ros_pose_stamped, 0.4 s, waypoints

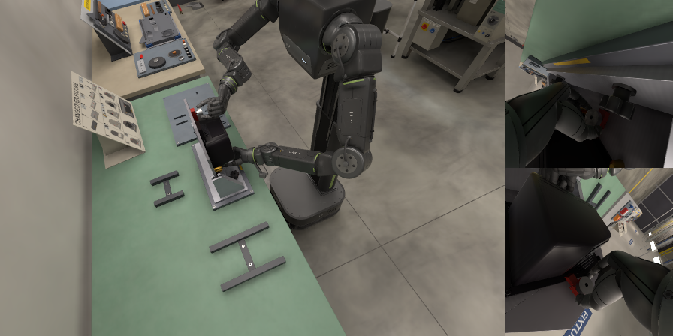R 502 38 1176, 100 0 0, 0 95 -30, 18, tips 12 18 105, 13 60 106, 5 36 62, -8 34 54, -18 33 49. L 502 110 960, 100 0 7, -3 87 50, 17, tips 13 -18 105, 13 -61 106, 5 -36 62, -8 -34 55, -18 -33 49. Base. Camera 522 691 1701, -13 -56 -82, -92 38 -11
right_pose: {position: {x: 0.5022, y: 0.0384, z: 1.1763}, orientation: {x: -0.107, y: 0.699, z: -0.110, w: 0.699}}
right_gripper: {position: 0.0182}
right_thumb: {thumb_x: 0.0123, thumb_y: 0.0176, thumb_z: 0.1045}
right_index: {index_x: 0.0126, index_y: 0.0604, index_z: 0.1055}
right_middle: {middle_x: 0.0053, middle_y: 0.0364, middle_z: 0.0616}
right_ring: {ring_x: -0.0081, ring_y: 0.0337, ring_z: 0.0540}
right_little: {little_x: -0.0180, little_y: 0.0328, little_z: 0.0494}
left_pose: {position: {x: 0.5019, y: 0.1100, z: 0.9598}, orientation: {x: 0.176, y: 0.657, z: 0.188, w: 0.708}}
left_gripper: {position: 0.0173}
left_thumb: {thumb_x: 0.0126, thumb_y: -0.0185, thumb_z: 0.1047}
left_index: {index_x: 0.0127, index_y: -0.0606, index_z: 0.1057}
left_middle: {middle_x: 0.0048, middle_y: -0.0362, middle_z: 0.0619}
left_ring: {ring_x: -0.0079, ring_y: -0.0335, ring_z: 0.0551}
left_little: {little_x: -0.0181, little_y: -0.0329, little_z: 0.0490}
base: {forward: 0.0000, left: 0.0000, turn_left: 0.000}

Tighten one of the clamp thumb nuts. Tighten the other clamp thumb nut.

right_pose: {position: {x: 0.5026, y: 0.0388, z: 1.1767}, orientation: {x: -0.066, y: 0.705, z: -0.069, w: 0.703}}
right_gripper: {position: 0.0000}
right_thumb: {thumb_x: 0.0147, thumb_y: 0.0417, thumb_z: 0.0972}
right_index: {index_x: 0.0160, index_y: 0.0365, index_z: 0.0973}
right_middle: {middle_x: 0.0053, middle_y: 0.0364, middle_z: 0.0582}
right_ring: {ring_x: -0.0081, ring_y: 0.0339, ring_z: 0.0518}
right_little: {little_x: -0.0176, little_y: 0.0327, little_z: 0.0479}
left_pose: {position: {x: 0.5016, y: 0.1098, z: 0.9606}, orientation: {x: 0.211, y: 0.644, z: 0.230, w: 0.699}}
left_gripper: {position: 0.0000}
left_thumb: {thumb_x: 0.0146, thumb_y: -0.0430, thumb_z: 0.0972}
left_index: {index_x: 0.0158, index_y: -0.0363, index_z: 0.0981}
left_middle: {middle_x: 0.0058, middle_y: -0.0362, middle_z: 0.0589}
left_ring: {ring_x: -0.0079, ring_y: -0.0334, ring_z: 0.0525}
left_little: {little_x: -0.0173, little_y: -0.0328, little_z: 0.0476}
base: {forward: 0.0000, left: 0.0001, turn_left: 0.000}
